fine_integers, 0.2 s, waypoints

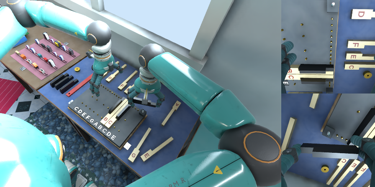R 476 -128 102, -1 -1 -100, -50 86 0, 89, tips 0 -54 145, 12 46 147, -12 58 146. L 457 55 104, -1 1 -100, 100 -3 -1, 126, tips 0 87 138, 12 -67 147, -12 -65 147. Base. Camera 188 -275 619, 50 29 -82, 59 -81 7
47591,-12830,10213,8173,-30203,89,8885,0,-5396,14525,1152,4628,14690,-1151,5770,14617,45696,5493,10396,-22494,-21785,49,12610,0,8745,13770,1151,-6732,14677,-1152,-6516,14701,0,0,0

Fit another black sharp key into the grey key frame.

45746,-11609,10713,14886,-27540,132,7525,0,-5055,14535,1151,4866,14689,-1152,4970,14717,49178,10940,10196,-22562,-21726,20,12246,0,7545,14370,1152,-5833,14777,-1152,-5816,14801,1,-6,-1
